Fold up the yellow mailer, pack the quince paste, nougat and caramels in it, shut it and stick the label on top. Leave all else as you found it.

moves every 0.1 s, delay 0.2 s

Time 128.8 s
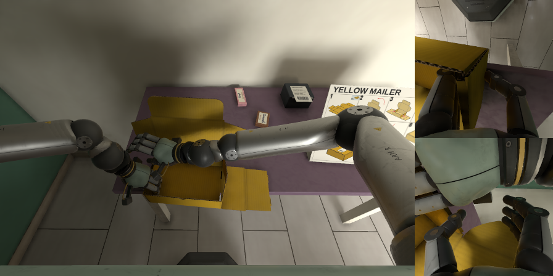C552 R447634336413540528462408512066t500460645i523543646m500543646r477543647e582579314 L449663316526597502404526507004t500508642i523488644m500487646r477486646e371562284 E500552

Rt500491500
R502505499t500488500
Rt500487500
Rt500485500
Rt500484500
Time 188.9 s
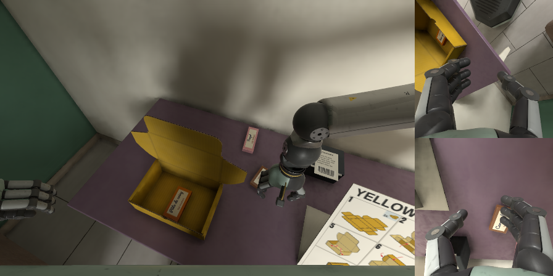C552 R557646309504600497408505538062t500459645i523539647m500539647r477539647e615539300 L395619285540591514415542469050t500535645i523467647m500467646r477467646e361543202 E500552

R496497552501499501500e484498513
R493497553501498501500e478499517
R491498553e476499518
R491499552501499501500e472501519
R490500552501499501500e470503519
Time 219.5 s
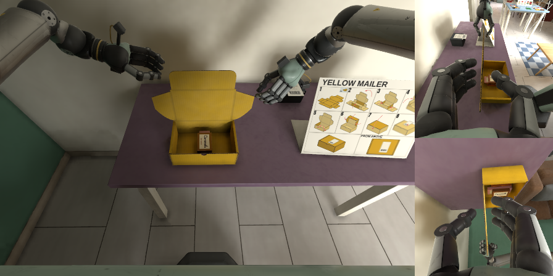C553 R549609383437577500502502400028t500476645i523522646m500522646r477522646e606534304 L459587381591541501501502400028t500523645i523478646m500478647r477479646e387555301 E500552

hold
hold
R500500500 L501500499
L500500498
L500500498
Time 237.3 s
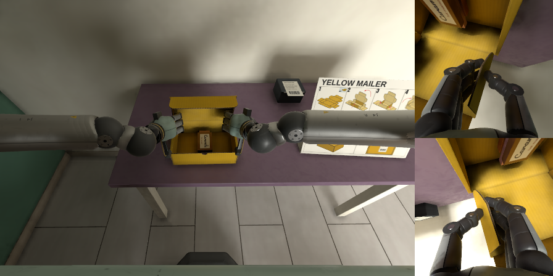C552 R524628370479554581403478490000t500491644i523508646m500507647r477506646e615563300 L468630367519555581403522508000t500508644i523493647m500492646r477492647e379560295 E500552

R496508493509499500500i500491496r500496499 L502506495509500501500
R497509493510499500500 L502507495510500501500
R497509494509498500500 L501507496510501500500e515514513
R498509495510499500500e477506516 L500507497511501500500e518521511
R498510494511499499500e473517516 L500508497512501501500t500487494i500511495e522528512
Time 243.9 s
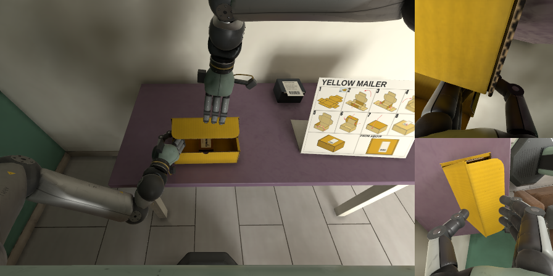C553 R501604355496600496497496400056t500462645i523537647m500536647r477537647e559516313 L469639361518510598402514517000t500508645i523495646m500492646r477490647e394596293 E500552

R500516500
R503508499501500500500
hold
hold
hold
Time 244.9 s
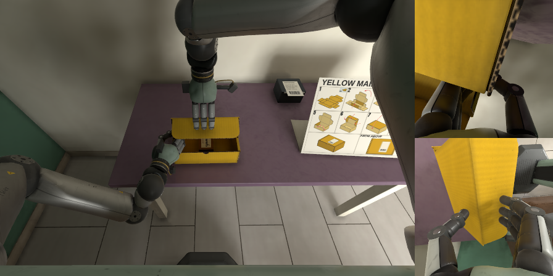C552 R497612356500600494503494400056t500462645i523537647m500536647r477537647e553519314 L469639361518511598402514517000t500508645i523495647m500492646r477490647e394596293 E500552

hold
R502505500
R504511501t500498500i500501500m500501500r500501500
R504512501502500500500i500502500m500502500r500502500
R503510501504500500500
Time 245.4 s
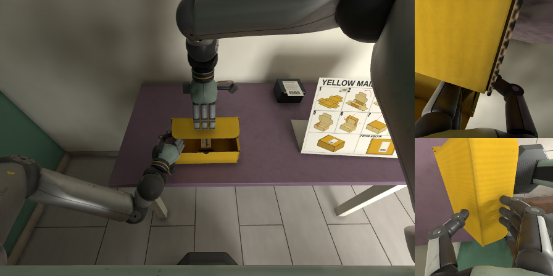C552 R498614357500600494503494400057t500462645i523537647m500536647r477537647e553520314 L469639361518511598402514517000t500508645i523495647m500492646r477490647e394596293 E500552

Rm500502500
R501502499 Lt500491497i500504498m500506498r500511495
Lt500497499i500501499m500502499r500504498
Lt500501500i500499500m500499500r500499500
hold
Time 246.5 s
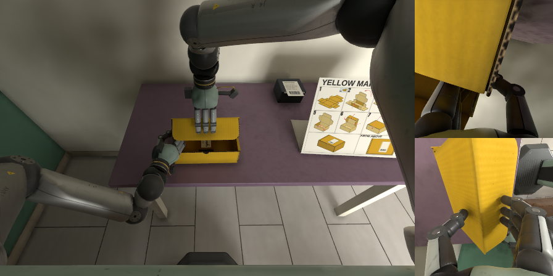C552 R498617357500600497503497400061t500461645i523538647m500539647r477539647e555521315 L469639361518510598402514517005t500512645i523492647m500489646r477487647e394596293 E500552

Lt500505500r500498500
Lt500501500
Rm500499500r500500501
Ri500500501
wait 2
L501499498
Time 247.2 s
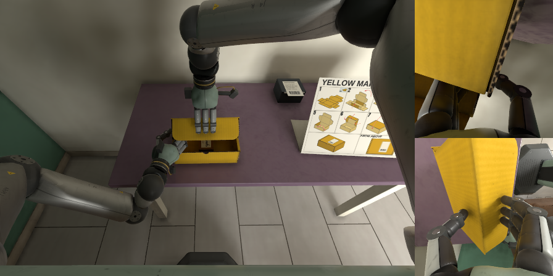C553 R498617357500600497503497400060t500461645i523539647m500539647r477539647e554521315 L469639361518510598402514517020t500520645i523482647m500482646r477481647e394596293 E500552

L500498492e496504494
L500498486499500500500e492509487
Rm500499500 L500497480498500500500e491511483
Rm500499499 L499496475e490513479
L499496473499500500500e490514476
L497496474498500500500e489513474
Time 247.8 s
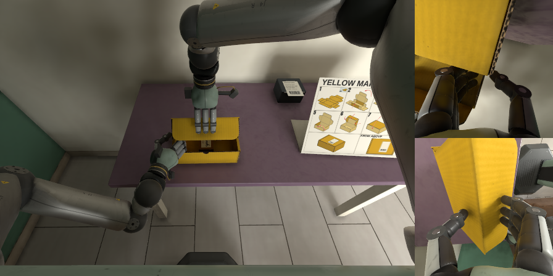C553 R498617357500600497503497400060t500461645i523539647m500538647r477539647e555521315 L468639353518513597402515517020t500520645i523482647m500482646r477481647e390601285 E500552

Rm500501501 L488496477497500500500e480505471
Rm500501501 L477496479495500500500e471495467
L467495482494500500500e463483462
L464495486494500500500e463474464
L469496489495500500500
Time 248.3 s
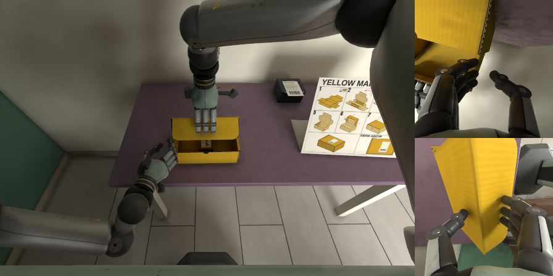C552 R498617357500600497503497400061t500461645i523539647m500539647r477539647e554521315 L461637342518520596402516515020t500520645i523482647m500482646r477481647e381603272 E500552

L477497491496501500500
L488498495
hold
hold
hold
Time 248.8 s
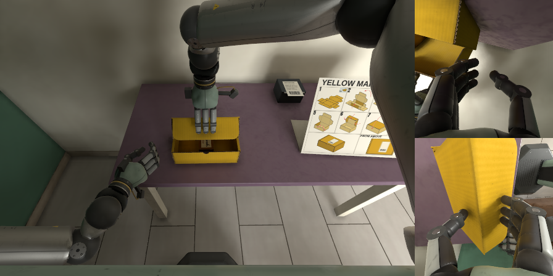C552 R498617357500600497503497400061t500461645i523539647m500539647r477539647e555521315 L448636338519527594403517515020t500520645i523482647m500482646r477481647e367590259 E500552

Ri500500499
Rm500499499r500499499 L500499499
hold
R501499499 L501498499
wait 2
Ri500500501
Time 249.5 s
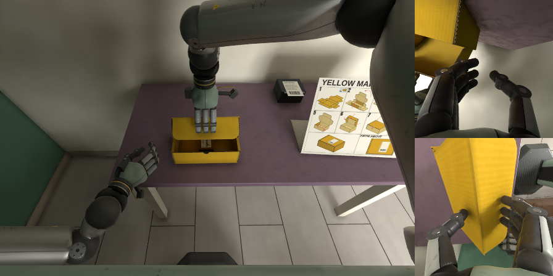C552 R498617357500600497503497400060t500461645i523538646m500538646r477538646e555521315 L448636338519527594403517515020t500520645i523482647m500482646r477481647e367590259 E500552

R501503500501500500500t500496500i500503501m500503501r500503501
R501508503502499500500m500505501r500505501
R501512505502499500500m500504501r500504501
R501514505t500495500i500505500m500505500r500505500
R501514504501500501500t500497500
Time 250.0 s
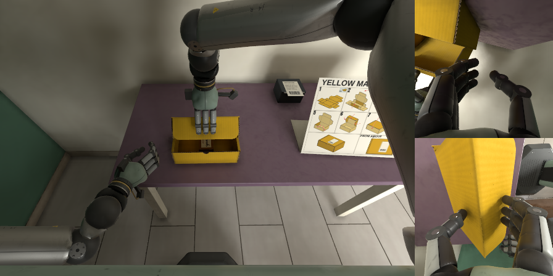C552 R498620359500600499504499400067t500458645i523541647m500542647r477542647e554523316 L448636338519527595403517515020t500520645i523482647m500482646r477481647e367590259 E500552

R501514503502500501500t500494500i500507500m500507500r500507500
R501515502t500494500m500506500r500506500
R501515500503500500500t500494499i500504499r500505499
R501512499503500500500t500496499
R501506498t500501500i500501500m500502500r500502500
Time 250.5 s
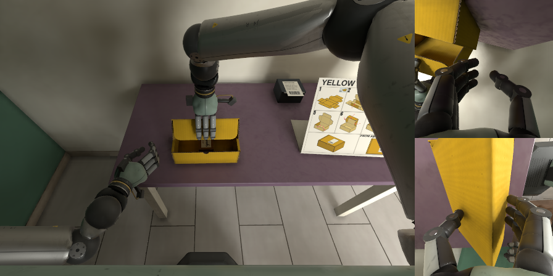C552 R498628361500600502503502400083t500450645i523550647m500550647r477550647e554528317 L448636338519527595403517515020t500520645i523482647m500482646r477481647e367590259 E500552

Rt500508500i500497501m500498500r500498501
Rt500510500i500496501m500496500r500496501
hold
Ri500496500
hold
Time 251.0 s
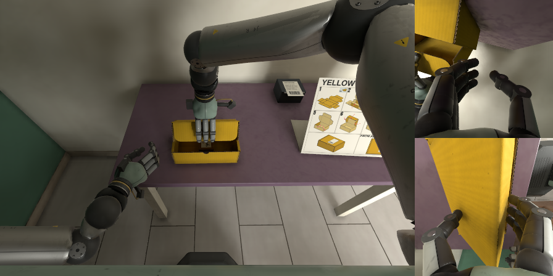C552 R498629361500600503503503400083t500450644i523551647m500551647r477550647e554529317 L448636338519527595403517515020t500520645i523482647m500482646r477481647e367590259 E500552

hold
R501507493506500500500
R501513489511500500500
R502515487512500501500
R502515487511500501500
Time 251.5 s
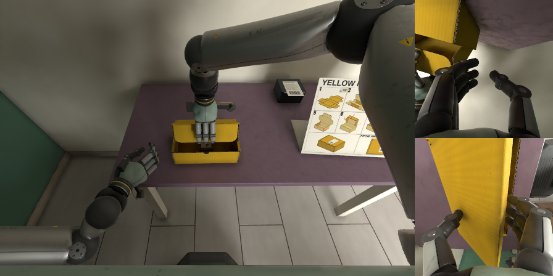C552 R498631360500599510503510401081t500451644i523549647m500549647r477549647e556529317 L448636337519527595403517515020t500520645i523482647m500482646r477481647e367590259 E500552

R501510490506500501500
hold
hold
R501502492495500500500t500506500i500499500m500499500r500499500
R502504488492500500500t500502500
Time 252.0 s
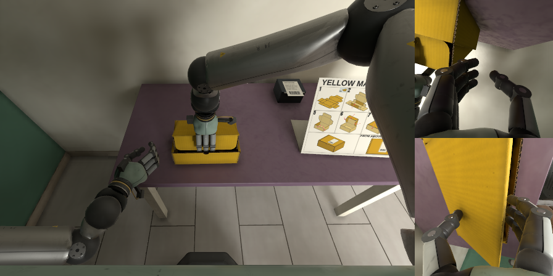C552 R498636357499597523503523403081t500451644i523549646m500549647r477549647e560530318 L448636338519527594403517515020t500520645i523482647m500482646r477481647e367590259 E500552

R502504487491500499500t500499500i500501500m500501500r500501500
R502504487492500499500
R502505487494500500500t500501500i500502500m500502500r500502500
R502507487495500500500t500501500i500502500m500502500r500502500
R502509487495500500500t500500501i500504500m500504500r500504500e497504501
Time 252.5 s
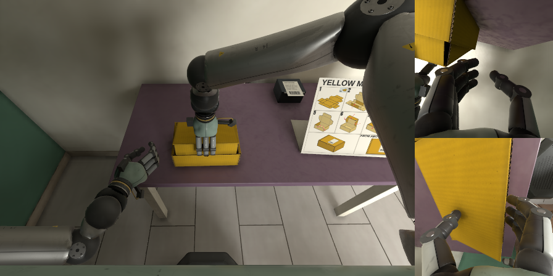C552 R498638351500599512503512401086t500446644i523550647m500550647r477550647e560531318 L448636338519527595403517515020t500520645i523482647m500482646r477481647e367590259 E500552

R502510489t500499501i500504500
R501510491
R501509493
R501506495t500504501
Rt500505501
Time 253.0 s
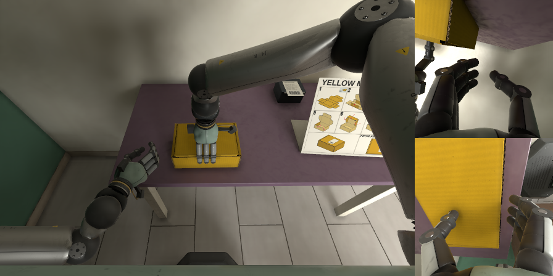C552 R499642347500600508503508400095t500441644i523554647m500553647r477553647e559533319 L448636338519527595403517515020t500520645i523482647m500482646r477481647e367590259 E500552

Rt500506501
Rt500508500
hold
Rt500509500
R502499497t500509501 L501497500499500499500t500502500i500498500m500498500r500499500
R502488497 L501488505496501495500
R503476496498499500500t500505501i500498500m500498500r500499500 L502477511492502490500m500498500
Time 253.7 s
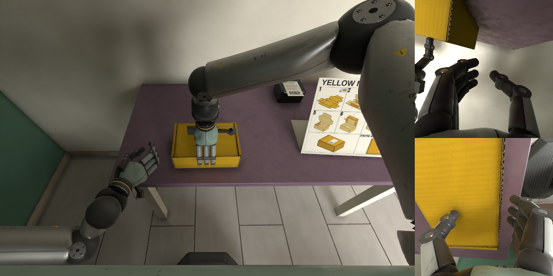C552 R499643347500600509503509400091t500445644i523554647m500553647r477553647e559534319 L448636338519527594403518514020t500520645i523482647m500482646r477481647e367590259 E500552

R509473490497495502500t500503501i500495500m500495500r500496500 L504470514489502486500
R516478481496491503500t500501500 L505469514488503485500
R521484475495488504500t500501500i500495500m500495500r500496500 L512470514487504484500
R525490470494485505500t500501500i500495500m500495500r500496500 L523476514485504482500
R528494468493484506500t500501500i500495500m500495500r500496500 L534484513483504481500
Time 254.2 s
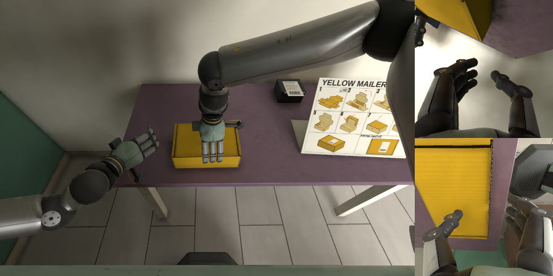C552 R504632340495600503515503401081t500450645i523550647m500549647r477550647e571526316 L450622346531538587411544512024t500522645i523480647m500480646r477481647e359570256 E500552

R528496468493484505500t500502500i500495500m500495500r500496500e537496489 L543492511483504481500
R528496467493483505500t500503500i500495500m500495500r500496500e536495487 L549497509484503482500
R527496466494483506500t500503500i500495500m500495500r500496500 L550500508485503483500e520505543
R527496466493484506500t500504500i500495500m500495500r500496500 L551500507486503483500e523506541
R528496466493483505500t500504500i500495500m500495500r500495500 L552500507486503482500e525510538
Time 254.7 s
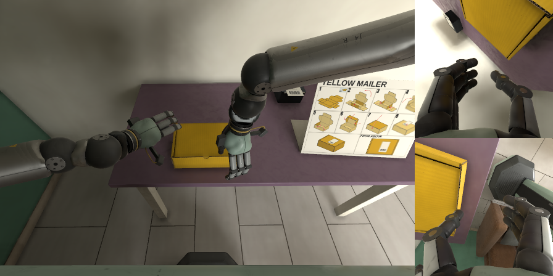C553 R519629321486598488545496411072t500452645i523543646m500542647r477544647e592524309 L473618352550547572432574499024t500522645i523480647m500480646r477481647e365569273 E500552

R525496470494484505500t500504500i500495500m500495500r500495500 L552500507485503482500e526511535
R520497475495488504500t500504500i500495500m500495500r500495500 L551500508486503482500e527512532
R513497483496492503500t500505500i500495500m500495500r500495500 L546500507487503484500
R506498492t500505500i500495500m500495500r500495500 L536501505490502487500
R501499498t500505500i500495500m500495500r500495500 L523499503494501492500
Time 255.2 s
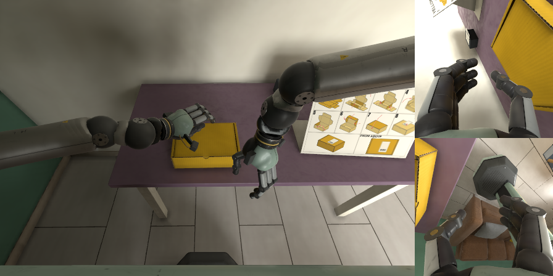C552 R530628307482595475566492426061t500457645i523536647m500535647r477538647e605524302 L501618357569545557459589480024t500522645i523480647m500480646r477481647e379575291 E500552

Rt500505500i500495500m500495500r500495500 L510499500497501496500
Rt500505500i500495500m500495500r500495500 L501499499
Rt500505500i500495500m500495500r500494500
Rt500505500i500495500m500495500r500494500
Rt500505500i500495500m500495500r500494500
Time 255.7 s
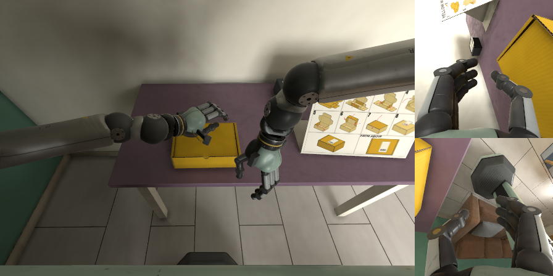C552 R530627307483595474567492426047t500464645i523529647m500528647r477531647e606524302 L508618358573542553466591475024t500522645i523480647m500480646r477481647e383577294 E500552

Rt500505500i500495500m500495500r500494500
R499500499t500505500i500495500m500495500r500494500
Rt500505500i500495500m500495500r500494500
Rt500505500i500495500m500495500r500494500
Rt500506500i500495500m500495500r500494500
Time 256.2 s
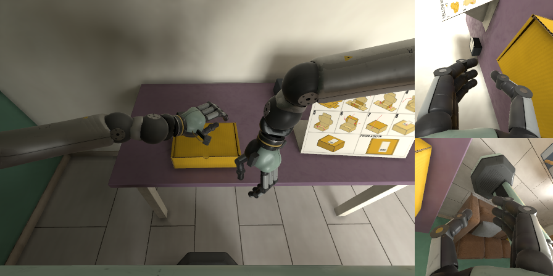C552 R530628307483595474567492426034t500470645i523522647m500521647r477522647e605525302 L508618358573542553466591475024t500522645i523480647m500480646r477481647e383577294 E500552

Rt500506500i500495500m500495500r500494500
Rt500506500i500495500m500495500r500494500
Rt500506500i500495500m500495500r500494500
Rt500506500i500495500m500495500r500494500
Rt500505500i500495500m500495500r500494500
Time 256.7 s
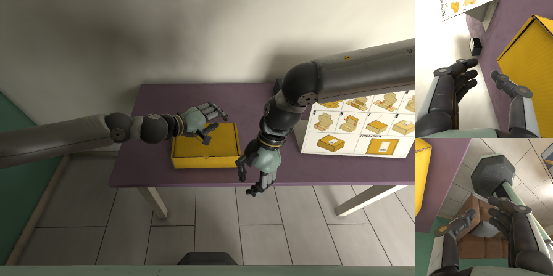C552 R530628307483595474567492426019t500478645i523515647m500514647r477514647e605525302 L507618358573542554466591475024t500522645i523480647m500480646r477481647e383577294 E500552

Rt500506500i500495500m500495500r500494500
Rt500506500i500495500m500495500r500494500
Rt500506500i500495500m500494500r500495500
Rt500506500i500495500
Rt500506500i500496500
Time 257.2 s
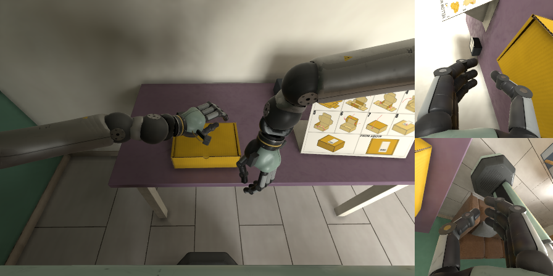C552 R530628307483595474567492426006t500484645i523509647m500508647r477507647e605525302 L507618358573542554466591475024t500522645i523480647m500480646r477481647e383577294 E500552

Rt500506500 B502497500
Rt500506500 B507489501
Rt500503499i500498499m500498499r500498499 L502500500 B514478501
Rt500504498i500498499m500497499 B522467501
Rt500503498 B527458501
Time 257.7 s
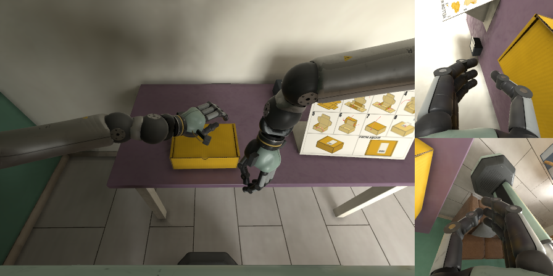C552 R531627307483595474567492426000t500491646i523504647m500506647r477504647e607525303 L508618358573542554466591475024t500522645i523480647m500480646r477481647e385577295 E500552

B531452502
B533448502
B533448502
R499499498 B532450502
B530454502
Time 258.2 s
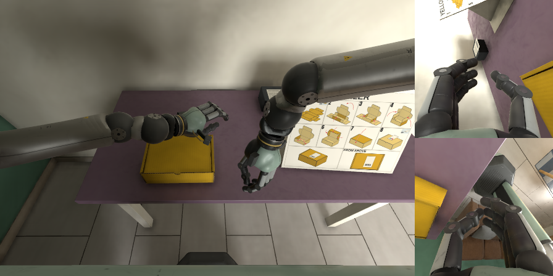C553 R530628307483595474567492426000t500492645i523503646m500506647r477503646e605525301 L508618358573543553466590475024t500522645i523480647m500480646r477481647e383577294 E500552

B525461502
B520470501
B513480501
B505491500
hold
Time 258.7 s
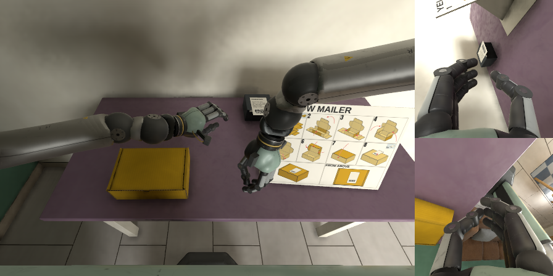C553 R529628306482595474567492426000t500492645i523503646m500506647r477503646e604524301 L507618357573543553465590475024t500522645i523480647m500480646r477481647e381577293 E500552

hold
hold
hold
hold
hold
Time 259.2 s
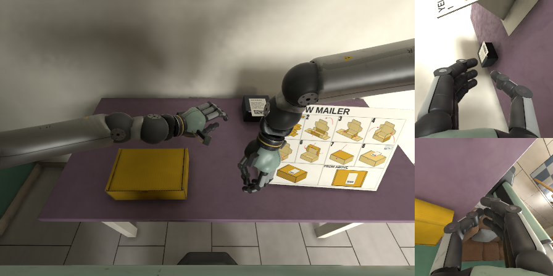C552 R530628307483595474567492426000t500492645i523503646m500506647r477503646e606525302 L508618358573542554466591475024t500522645i523480647m500480646r477481647e383577294 E500552

hold
hold
hold
L508506505501500499500
L516513511502500498500
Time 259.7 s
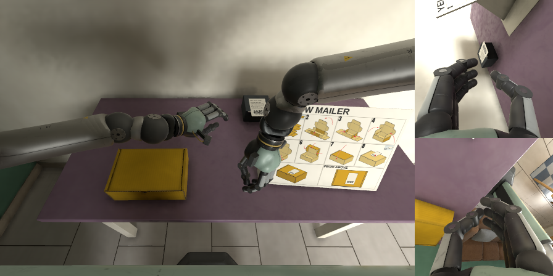C552 R530628307483595474567492426000t500492645i523503646m500506647r477503646e606525302 L508618358573542554466591475024t500522645i523480647m500480646r477481647e383577294 E500552

L523519517502500497500
L527522521502500496500
L529524521503500496500
L528524521503499496500e533520512
L529524521503499496500
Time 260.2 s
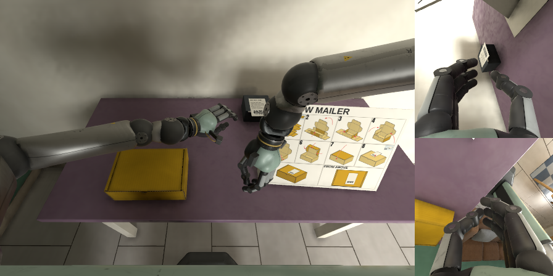C553 R530628307483595474567492426000t500492645i523503646m500506647r477503646e605525302 L520629367576536555471593479024t500522645i523480647m500480646r477481647e396588300 E500552

L529523521504500496500
L530523521504500496500
L528522520503499496500
L524517517503499496500
L517511513502500497500
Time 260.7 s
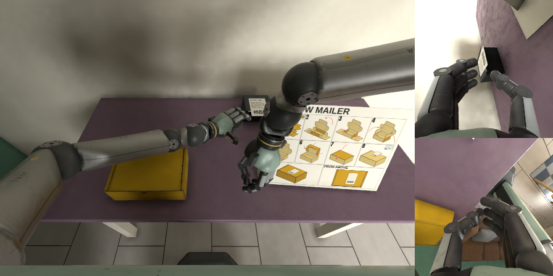C553 R530628307483595474567492426000t500492645i523503646m500506647r477503646e605524302 L535641378578528556477596484024t500522645i523480647m500480646r477481647e412596303 E500552

L509506506
L502501501
hold
hold
hold
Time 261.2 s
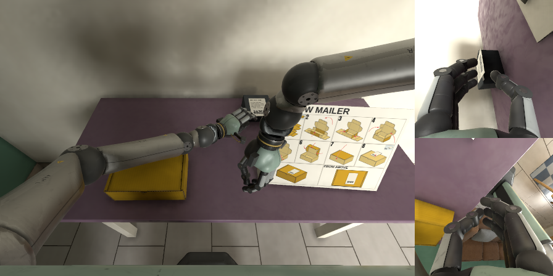C553 R530628306483595474567492426000t500492645i523503646m500506647r477503646e605524301 L541646383578524557480597486024t500522645i523480647m500480646r477481647e424602304 E500552

hold
L499499500
hold
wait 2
L508503507500499500500
L518507514500498500500e531501505
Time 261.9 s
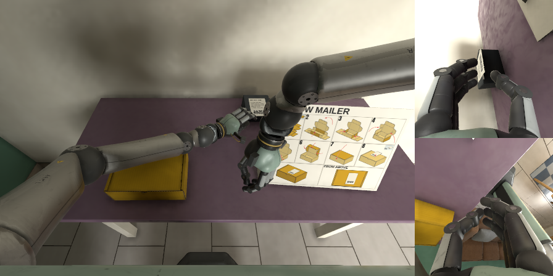C553 R530628306483595474567492426000t500492645i523503646m500506647r477503646e605524302 L541646383578524557480597485024t500522645i523480647m500480646r477481647e424601304 E500552

L522506515
L520503515501499500500
L517502513
L514500510500499500500
L507499505
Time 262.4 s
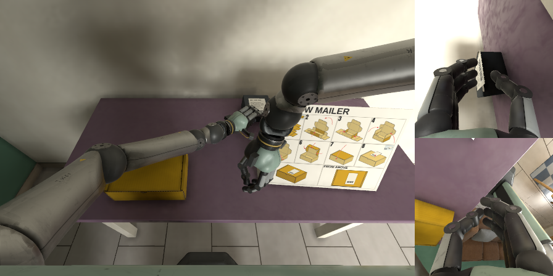C553 R530628306483595474567492426000t500492645i523503646m500506647r477503646e605525301 L551649391577524559481597486024t500522645i523480647m500480646r477481647e436602306 E500552

hold
hold
Lt500498500i500502500m500501500r500503500
Lt500495500i500506500m500505500r500506500
hold
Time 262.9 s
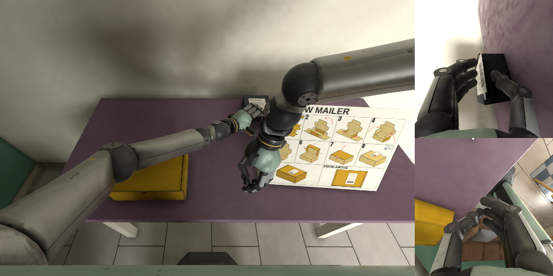C553 R530628306483595474567492426000t500492645i523503646m500506647r477503646e605525302 L554649393577524559481597485024t500522645i523480647m500480646r477481647e443602306 E500552

Lt500495500i500506500m500505500r500506500
Lt500495500i500506500m500505500r500506500
Lt500495500i500506500m500505500r500506500
Lt500495500i500506499m500505500r500506499
Lt500495500i500506499m500505500r500502499
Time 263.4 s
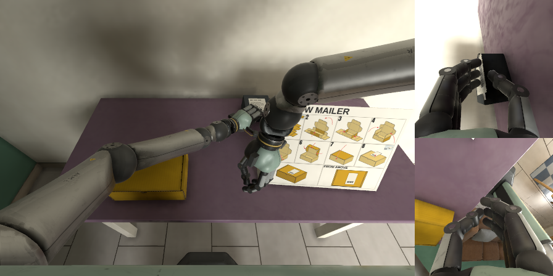C553 R530628306483595474567492426000t500492645i523503646m500506647r477503646e605525302 L554649393577524559481597485010t500515645i523489647m500487647r477489647e443602306 E500552

Lt500495500i500506500m500505500r500501499
L499499499t500495500m500505500
Lt500495500m500500499
Lt500499499i500501499m500502499r500502499
Lt500497498i500502498m500503498r500503499
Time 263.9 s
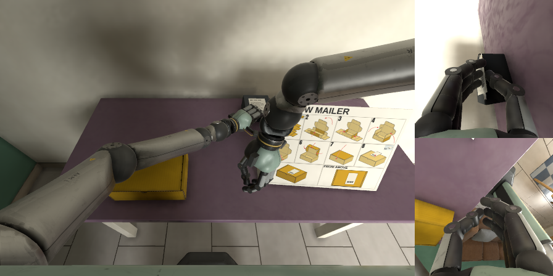C552 R530628307483595474567492426000t500492645i523503646m500506647r477503646e605525302 L554649393577524559481597486000t500508645i523495647m500491647r477490647e443602306 E500552

Lt500495496i500504497m500506498r500505498
Lt500494497
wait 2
L499494499
L498487499
L498478498499500501500t500496498i500503499m500504499r500502499
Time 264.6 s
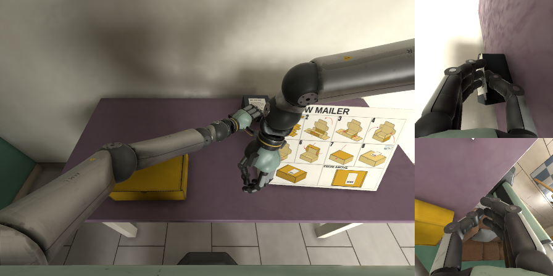C553 R530628306483595474567492426000t500492645i523503646m500506647r477503646e605525302 L554648393577524559481597485000t500508644i523495646m500492646r477492646e443601306 E500552

L497472497498500502500t500498499i500500501m500503499
L497469498498500503500t500501500m500502499r500499501e487481511
L497471497498500503500e490480511
L498475497499501502500
L498483498499501502500
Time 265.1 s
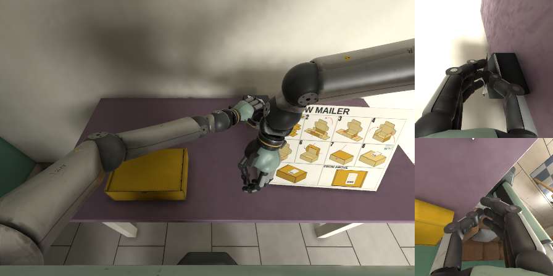C553 R530628306483595474567492426000t500492645i523503646m500506647r477503646e605525302 L553635393576529559477596482000t500508644i523497646m500492646r477493646e436594311 E500552

L499490499499500501500t500499500
L500495499
hold
hold
L489494491
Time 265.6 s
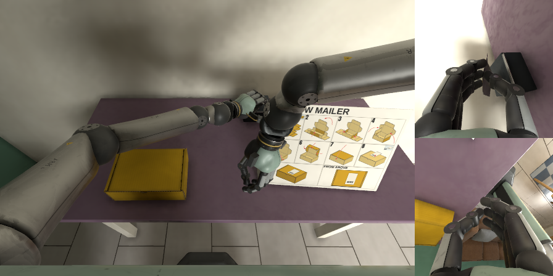C553 R530628306483595474567492426000t500492645i523503646m500506647r477503646e605525302 L553630392575531558475595481000t500508644i523497646m500492646r477493646e434591312 E500552

L477488483499500501500
L466483476t500498500
L461482470499500501500t500498499i500501499m500503499r500501499e453491493
L458486468498500500500t500497499r500502499
L456489468497500499500t500496498i500502499m500504498
